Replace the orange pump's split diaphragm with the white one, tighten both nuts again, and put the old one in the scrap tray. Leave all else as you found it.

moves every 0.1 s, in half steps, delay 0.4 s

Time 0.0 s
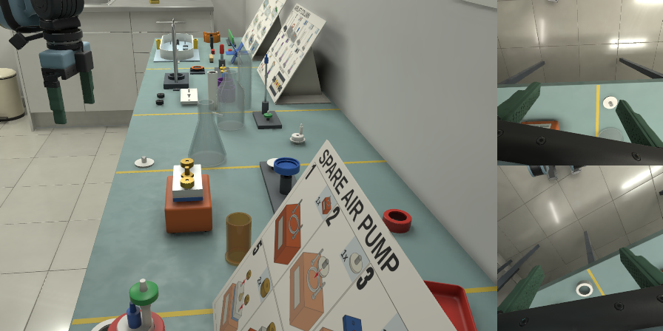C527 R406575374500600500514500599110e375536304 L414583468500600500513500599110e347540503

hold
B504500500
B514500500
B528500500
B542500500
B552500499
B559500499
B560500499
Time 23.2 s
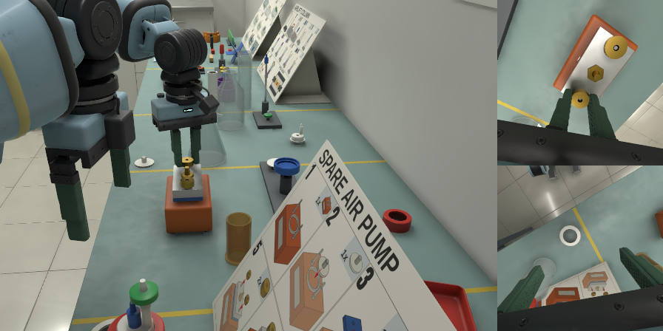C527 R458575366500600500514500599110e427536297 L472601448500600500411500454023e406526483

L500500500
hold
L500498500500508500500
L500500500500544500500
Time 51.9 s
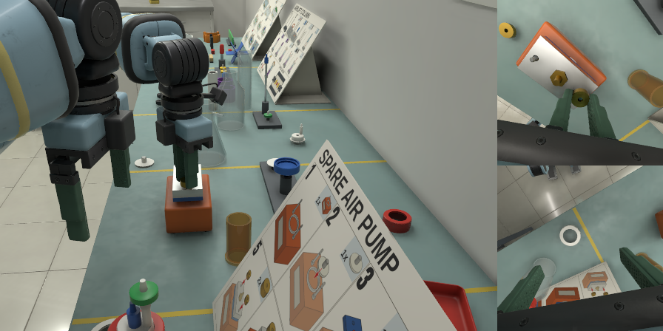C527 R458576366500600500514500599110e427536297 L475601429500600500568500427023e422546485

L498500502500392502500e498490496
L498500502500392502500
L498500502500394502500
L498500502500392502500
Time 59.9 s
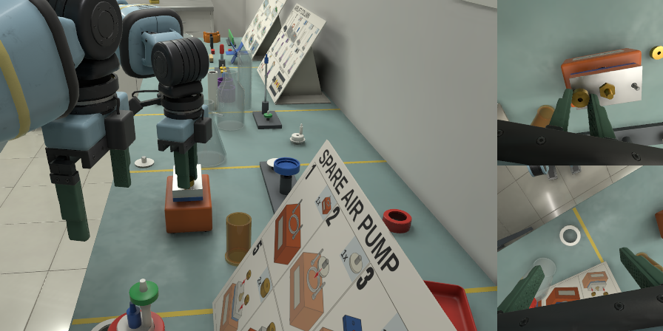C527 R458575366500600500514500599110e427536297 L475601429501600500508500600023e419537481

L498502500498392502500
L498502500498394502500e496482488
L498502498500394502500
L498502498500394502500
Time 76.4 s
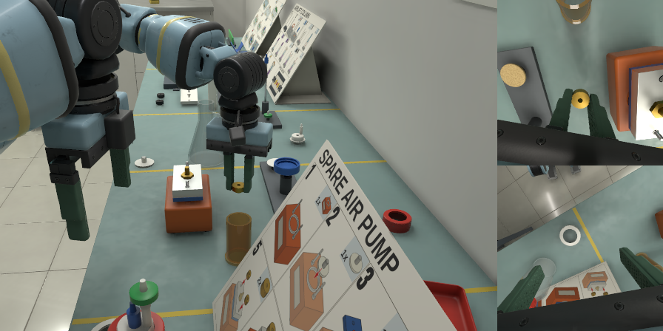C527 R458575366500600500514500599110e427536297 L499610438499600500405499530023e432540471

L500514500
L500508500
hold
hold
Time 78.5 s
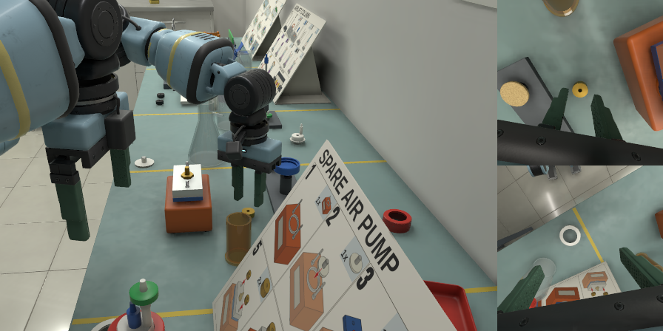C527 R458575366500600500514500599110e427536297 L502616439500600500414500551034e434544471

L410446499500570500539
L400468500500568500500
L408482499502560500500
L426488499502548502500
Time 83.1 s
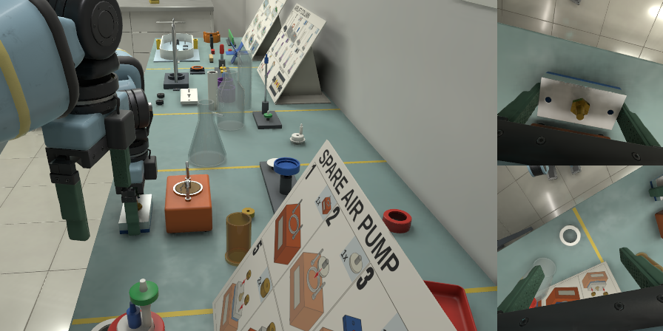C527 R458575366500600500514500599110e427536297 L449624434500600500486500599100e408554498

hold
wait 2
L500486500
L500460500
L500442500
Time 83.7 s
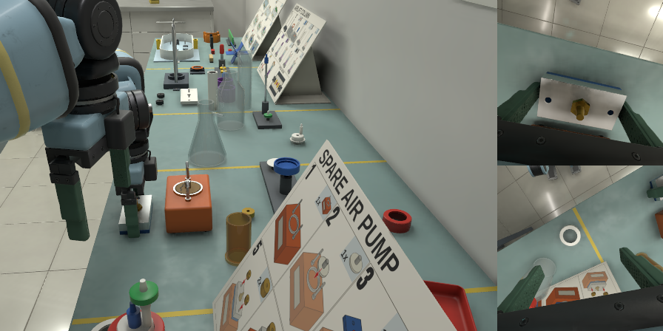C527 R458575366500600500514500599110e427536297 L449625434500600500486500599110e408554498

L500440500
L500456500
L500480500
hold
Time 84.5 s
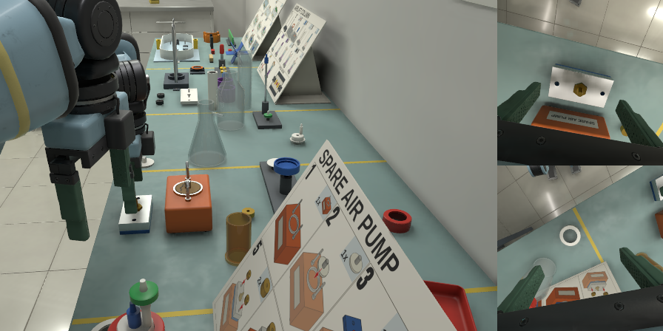C527 R458575366500600500514500599110e427536297 L449611434500600500486500599110e405551498

L562450509500500500460
L576462513500500500460
L582472513500500500461
L572480511
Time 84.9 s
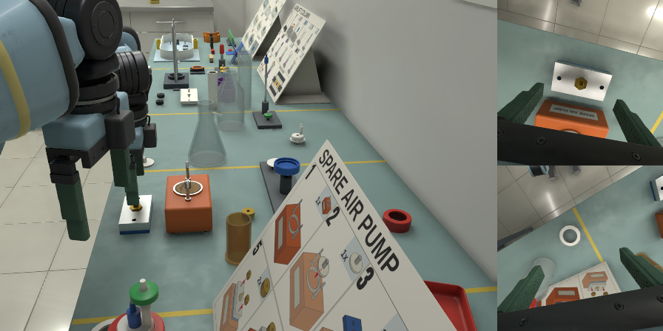C527 R458575366500600500514500599110e427536297 L451606435500600500486500599094e405548497

L556486507
L530492506
L510498502
hold
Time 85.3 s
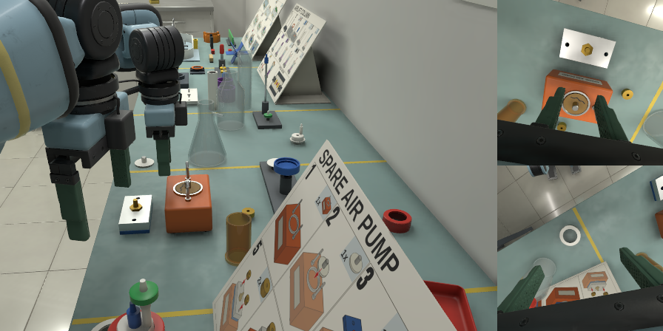C527 R458575366500600500514500599110e427536297 L466597437500600500486500599037e411542491

hold
L500524502
L500548502
L500554502
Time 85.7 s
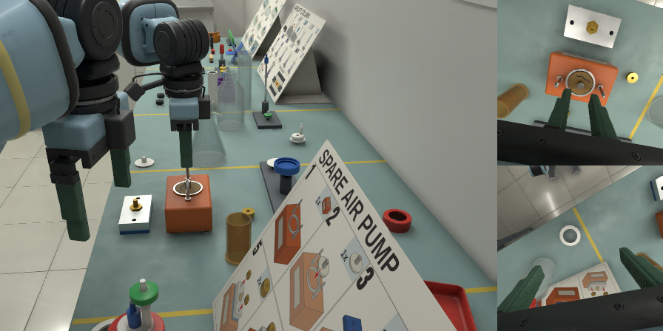C527 R458575366500600500514500599110e427536297 L474595438500600500486500599026e415540487

L500544500
L500530498
L500522500
hold
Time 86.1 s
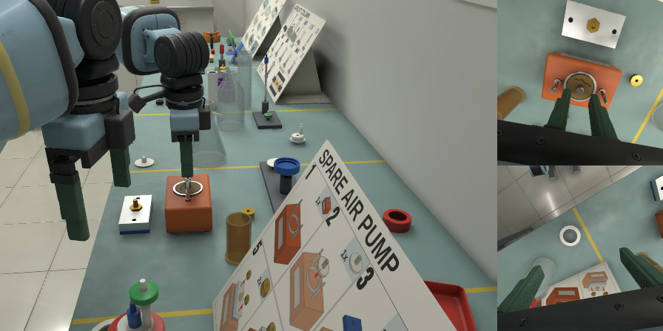C527 R458575366500600500514500599110e427536297 L474602439500600500486500599026e415542488

hold
hold
L500500498500502500474
hold
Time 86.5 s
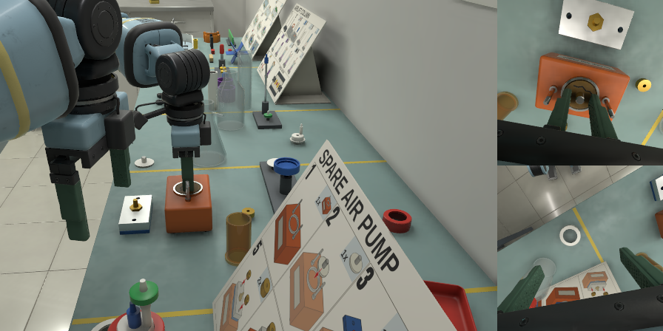C527 R458575366500600500514500599110e427536297 L474608439500600500486500599026e416544488

L500500500500500500500
hold
L500490500e498504504
L500474500
L498452500
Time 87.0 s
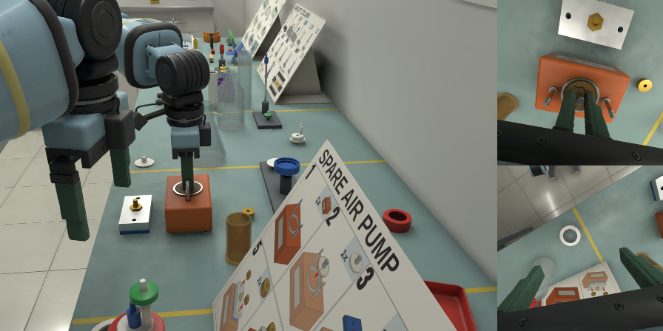C527 R458575366500600500514500599110e427536297 L474608439500600500487500599011e416544488

L498428500
L478438510
L444474525
L423512537
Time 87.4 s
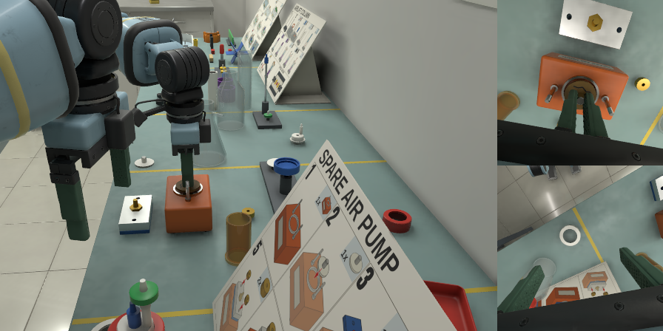C527 R458575366500600500514500599110e427536297 L474606439500600500486500599011e416544489

L421536545
L427546553
L437548563502500500500
L447550573
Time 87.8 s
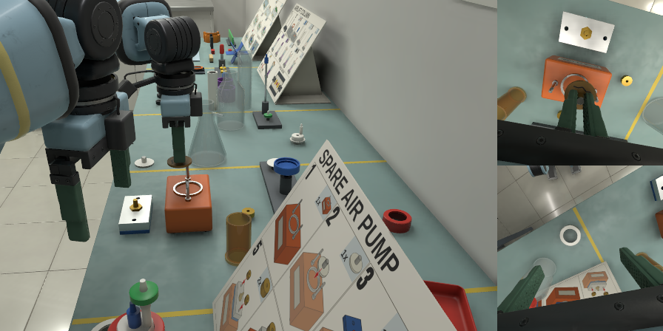C527 R458576366500600500514500599110e427536297 L468595441500600500486500599011e410543492

L459552579
L469556572
L479560556e456594503
L487556536e466564499
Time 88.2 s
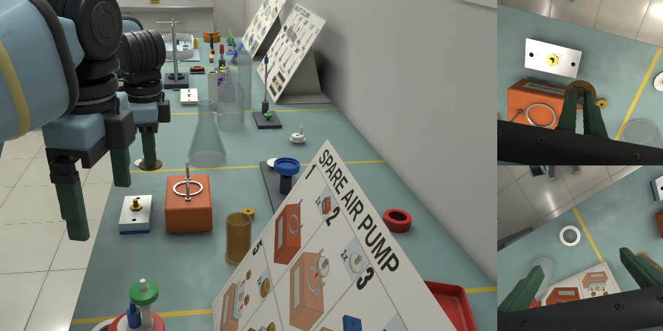C527 R458575366500600500514500599110e427536297 L452603452500600500486500599011e396561504

L494542516e482528498
L498528504
L500518500
L502512500
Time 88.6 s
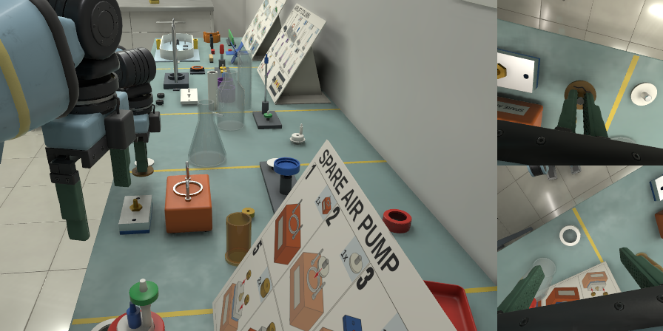C527 R458575366500600500514500599110e427536297 L445616466500600500487501599011e385586507

hold
hold
hold
L500500500500500500515
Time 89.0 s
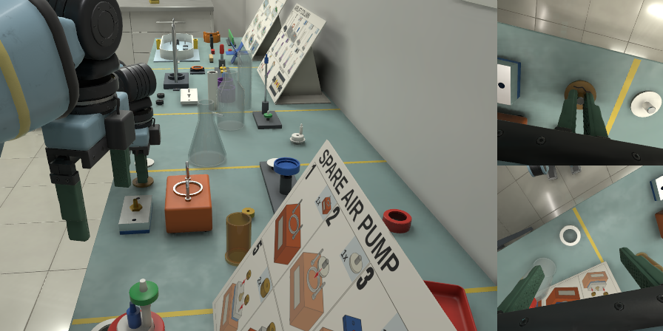C527 R458575366500600500514500599110e427536297 L444623468500600500487500599011e382591507

hold
hold
hold
L500482500
L498450500
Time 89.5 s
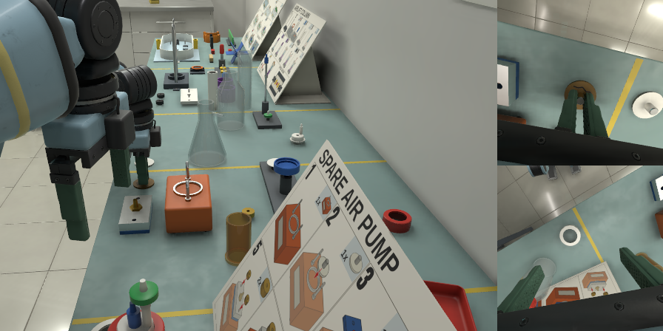C527 R458575366500600500514500599110e427536297 L444623469500600500487500599014e382591507

L496440516
L493454544e492504500
L491474564e474504502
L489486576500500500500e460496505
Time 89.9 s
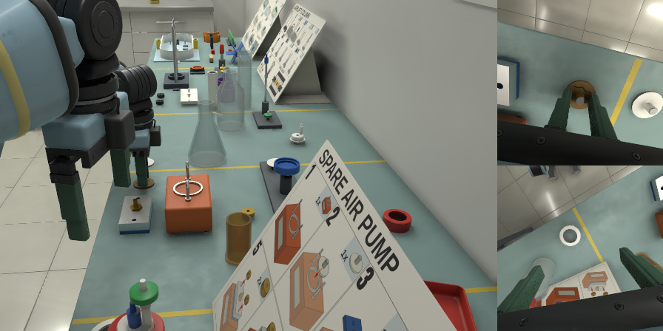C527 R458575366500600500514500599110e427536297 L444622469500600500487500599026e382590507

L487492582e456492505
L489496576e464492503
L491498566e474496500
L495498542e486496500
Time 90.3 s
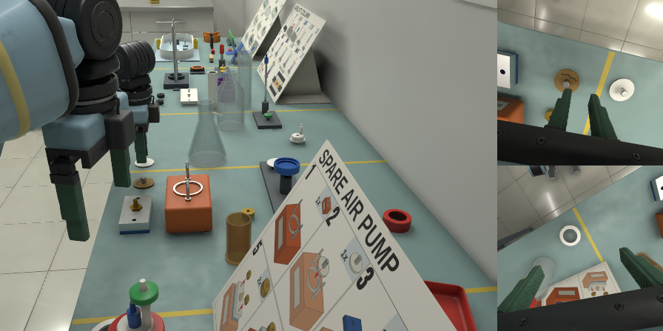C527 R458575366500600500514500599110e427536297 L443612477500600500487500599026e381589508

Le494500500
hold
hold
L498524496e486498500
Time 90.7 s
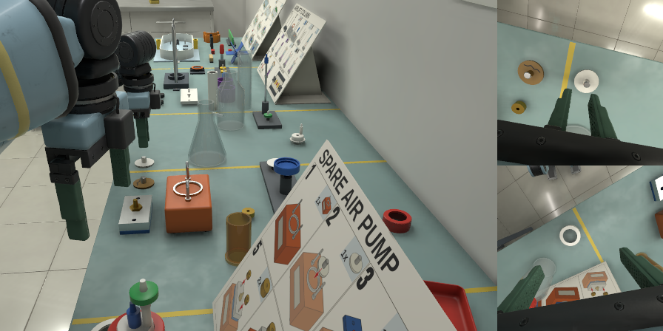C527 R458575366500600500514500599110e427536297 L441611493500600500486500599026e373588508

L494548492e474498500
L494550494
L498540496
L500530498
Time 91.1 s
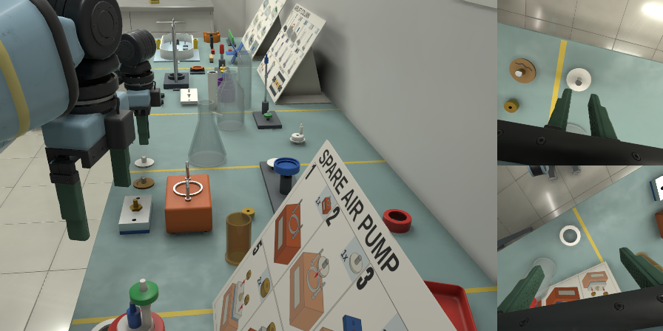C527 R458575366500600500514500599110e427536297 L440611495500600500486500599026e371588508

L500524500
hold
hold
L500500500
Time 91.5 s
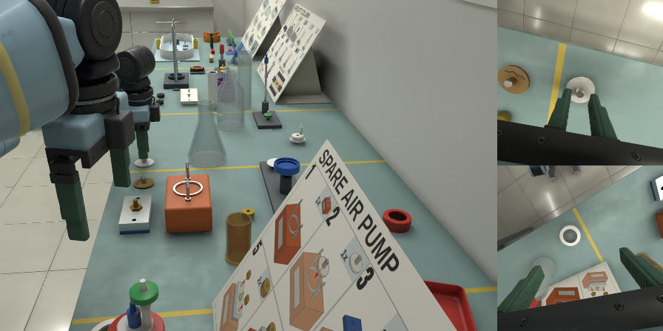C527 R458575366500600500514500599110e427536297 L439620494500600501486499599026e368589508

hold
L500500500500500500474
hold
hold
hold
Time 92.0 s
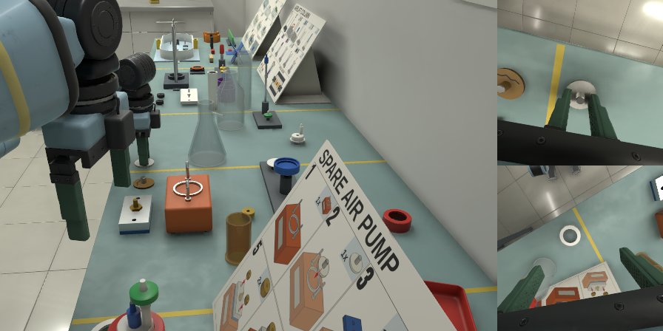C527 R458575366500600500514500599110e427536297 L439623494500600500486500599026e367589508

L500496500
L500478500
L502460494
L510450468
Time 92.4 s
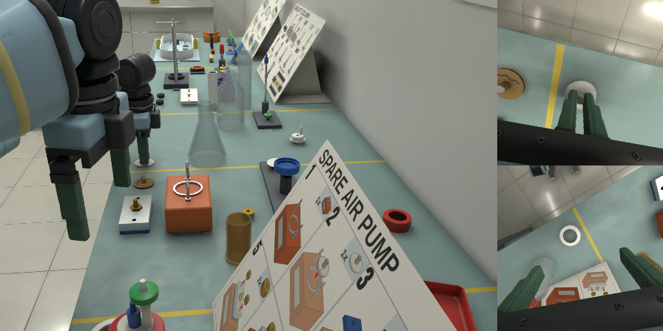C527 R458575366500600500514500599110e427536297 L439623494500600500486500599011e367589508

L517450438
L523454420
L529458412498500500500
L533462409
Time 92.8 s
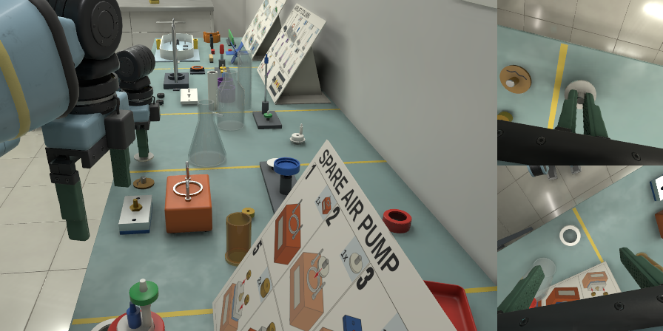C527 R458575366500600500514500599110e427536297 L440616491500600500486500599011e370587508

L537464413
L545462415
L551462417
L557462423
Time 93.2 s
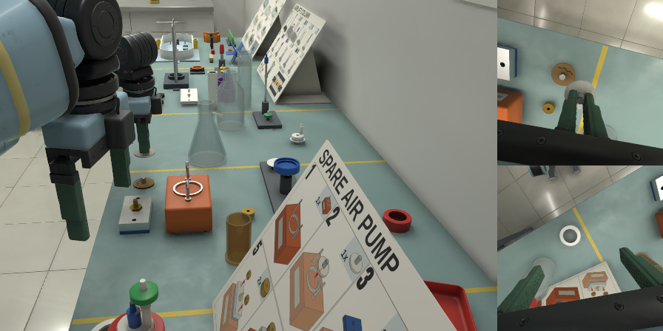C527 R458575366500600500514500599110e427536297 L445607475500600500486500599011e380581509

L563462427e583444459
L567466431
L569474433
L557496447
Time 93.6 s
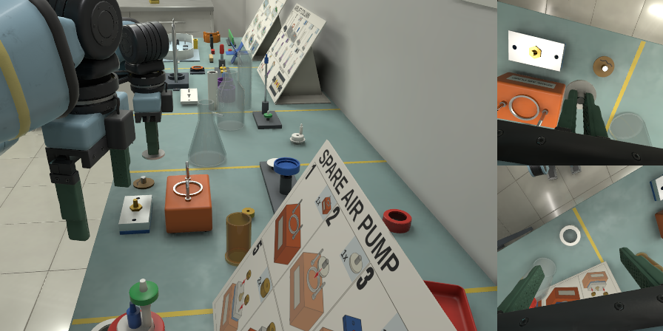C527 R458575366500600500514500599110e427536297 L456599457500600500486500599011e397568505

L541516461
L520516484
L506506496
hold
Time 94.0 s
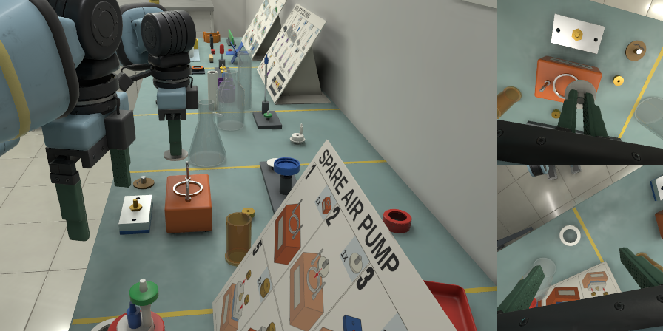C527 R458575366500600500514500599110e427536297 L470593442500600500486500599011e414557495

hold
L500530500500500502500
L500556500
L500556500
L500540500
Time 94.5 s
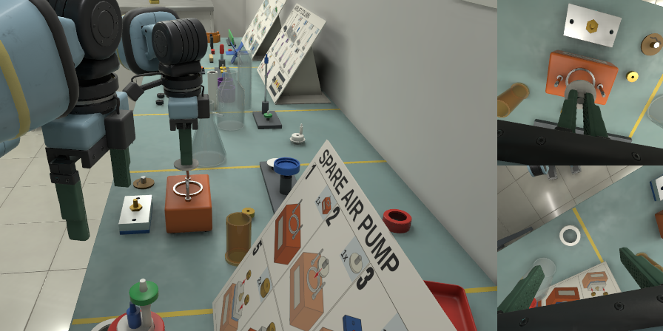C527 R458575366500600500514500599110e427536297 L474595438501600500486500599011e419555491

L498528500
L498520500e500514504
L500510500
hold
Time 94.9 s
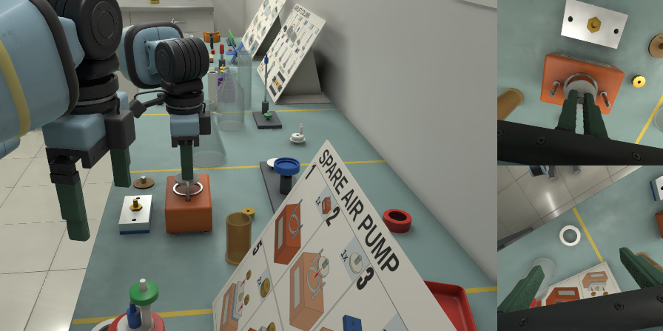C527 R458575366500600500514500599110e427536297 L474604438500600500486500599011e419557491

hold
hold
L500502500498500500515
hold
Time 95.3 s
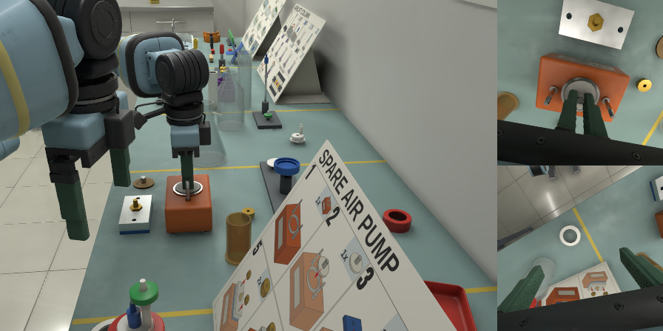C527 R458575366500600500514500599110e427536297 L474608439500600500486500599011e419559492

hold
hold
L500486500
L500462500
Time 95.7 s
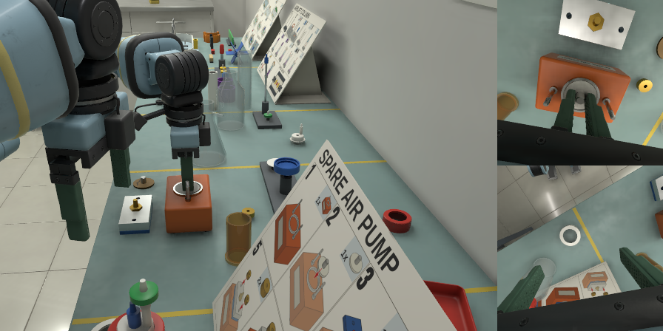C527 R458575366500600500514500599110e427536297 L474608439500600500486500599023e419560492

L500446500
L498446500
L500460500
L500480500
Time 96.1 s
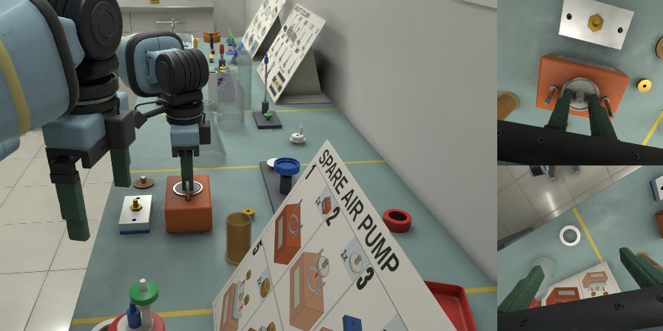C527 R458575366500600500514500599110e427536297 L474606439500600499486501599026e419559492

L500496500
hold
hold
L480504496502500500540
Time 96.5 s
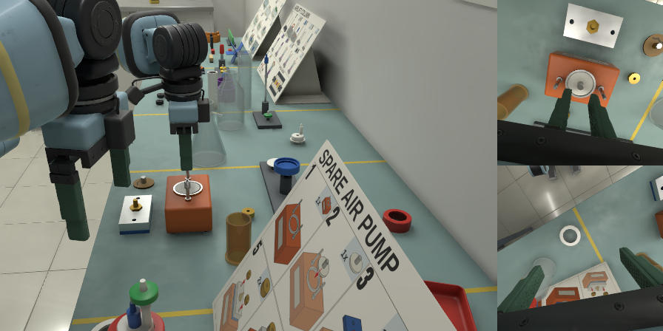C527 R458575366500600500514500599110e427536297 L474596438500600499486501599026e419555491

L458510495502500500540
L440524493500500500540
L434540491500500500540e472528524
L432546489500500502540
L434546489500500502540
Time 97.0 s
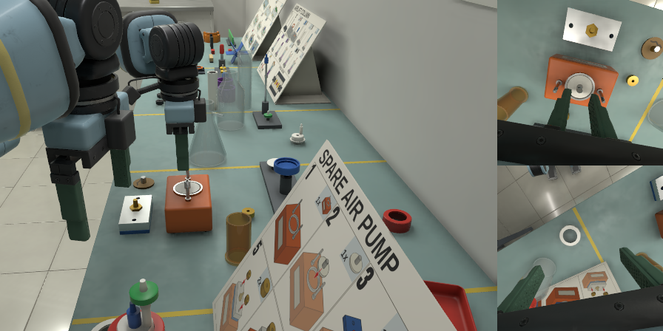C527 R458575366500600500514500599110e427536297 L469597438500600500486500599041e417556492

L442540491
L456530493
L476516496
L492506500
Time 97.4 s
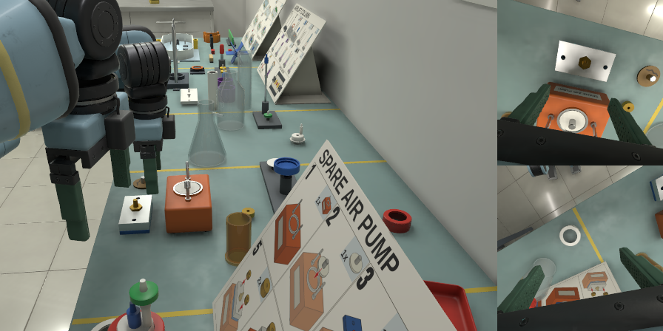C527 R458575366500600500514500599110e427536297 L457605436500600500486500599091e413560496

hold
hold
L502522500
L502546500
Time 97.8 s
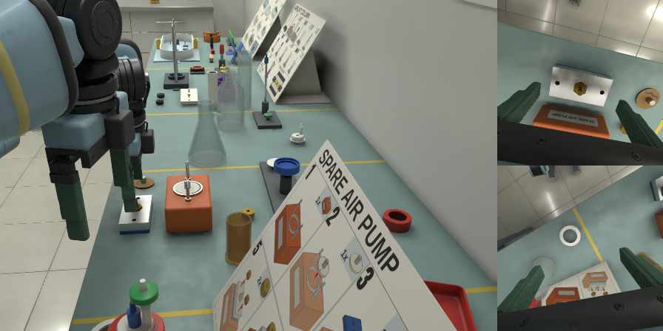C527 R458575366500600500514500599110e427536297 L449611435500600500486500599110e408563499

L502554500
L500548500
L498536500
L500524500
hold
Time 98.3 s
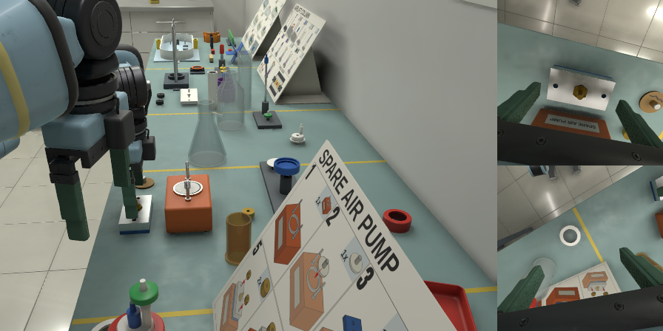C527 R458575366500600500514500599110e427536297 L449616435500600500486500599110e409564499

L500504500
hold
L500500500
L500500500498500500460
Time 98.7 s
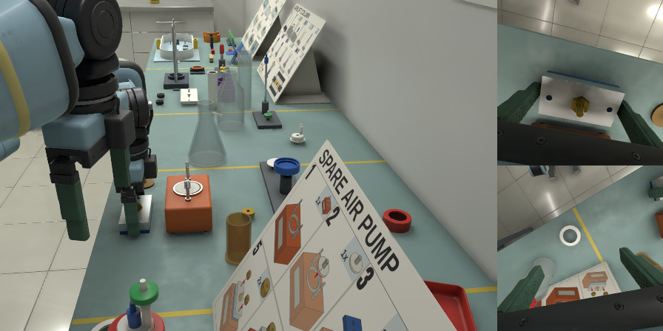C527 R458575366500600500514500599110e427536297 L449624435500600501486499599110e409566500

L500500500498500500460
L500500500500500500460
L500500500500500500490
L500496500500500500490
L500478500500500500490
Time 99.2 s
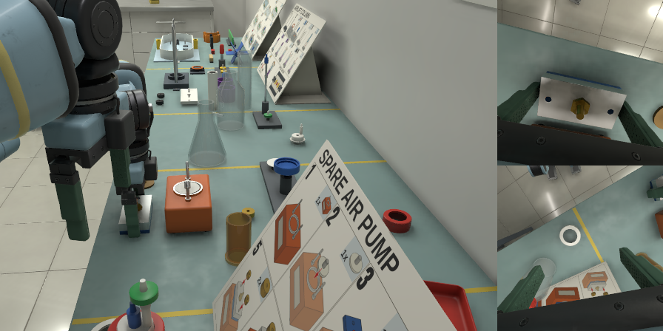C527 R458575366500600500514500599110e427536297 L449624435500600500486500599104e409567500

L502454500e500496500
L506428500
L512410502
L530406506
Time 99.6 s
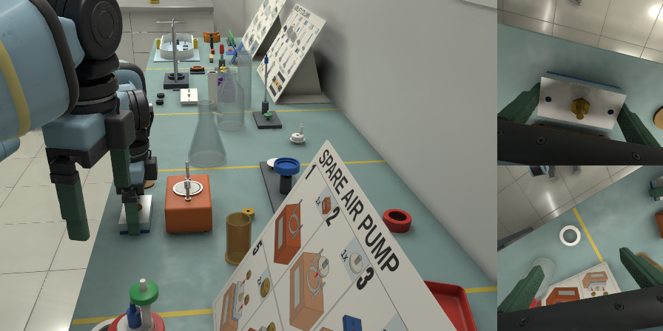C527 R458575366500600500514500599110e427536297 L449624435500600500486500599100e408567500

L550414507
L574438511
L588460513e542478469
L582486513
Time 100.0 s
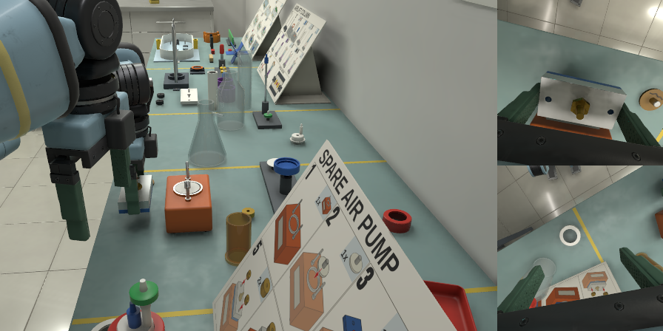C527 R458575366500600500514500599110e427536297 L450610435500600499486501599100e409563499

L564502511
L534506505
hold
hold
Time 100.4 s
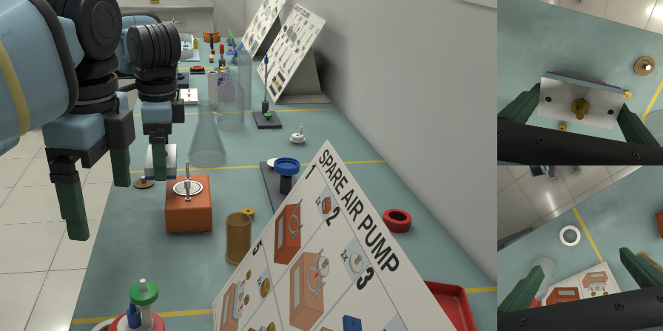C527 R458575366500600500514500599110e427536297 L465596437499600499486501599100e415556494

L500498500
hold
L500502500
L500508500
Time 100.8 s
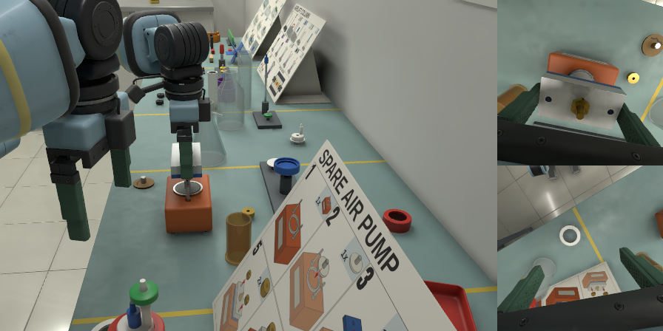C527 R458575366500600500514500599110e427536297 L474597439499600500486500599100e419555491

L500510500
L500510500
L500510500
L498510500
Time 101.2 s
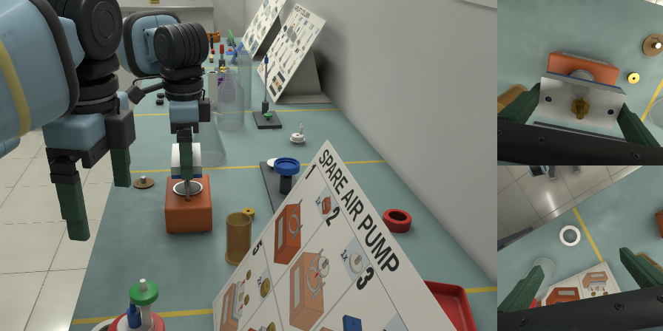C527 R458575366500600500514500599110e427536297 L474597439500600500486500599100e419556491

L498508500
L500510500
L500510500
L500510500
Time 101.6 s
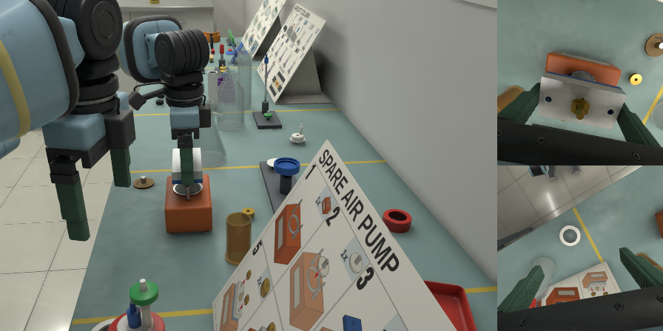C527 R458575366500600500514500599110e427536297 L474600439500600500486500599100e419557491

L500508500
L500510500
L500510500
L500510500
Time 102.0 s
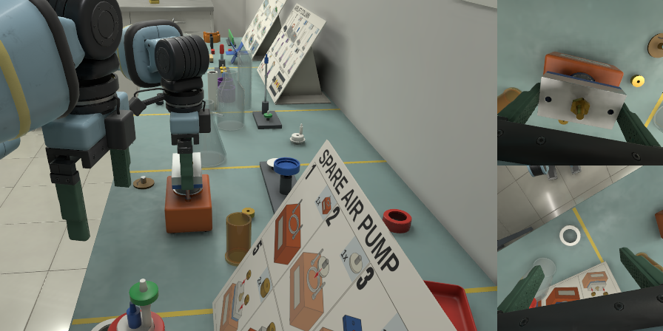C527 R458575366500600500514500599110e427536297 L474602439500600500486500599100e419557492

L500508500
L500508500
L500510500
L500510498
